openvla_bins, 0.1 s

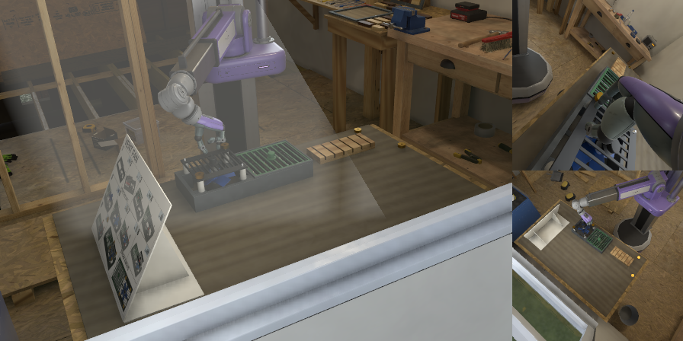R -136 -71 1713, 7 88 48, 86 -30 42, 15, tips 15 21 122, 16 67 122, 6 36 87, -9 31 78, -18 32 70. Base. Camera 870, -7 -88 -48

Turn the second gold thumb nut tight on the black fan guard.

128 126 131 128 128 128 49 128 128 128 128 128 128 128 128 128 128 128 128 128 128 128 128 128 128
